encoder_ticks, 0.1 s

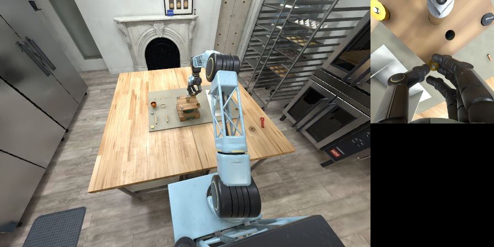R joints 12 56 10 61 -9 64 -48, 922 -106 1087, 0 0 -100, 69 72 0, 15, tips 0 -17 175, 30 7 177, 0 21 178, -30 -5 172. Torso joints 645. Base. Camera 14 186 1792, 62 -14 -77, -22 -98 0
2182,2685,2158,2740,1950,2774,1497,15,0,-17,175,30,7,177,0,21,178,-30,-5,172,645,0,0,2048

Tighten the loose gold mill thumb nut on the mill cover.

2155,2677,2101,2749,2003,2767,1737,0,0,7,162,30,-7,171,0,4,172,-30,-5,172,645,0,0,2048
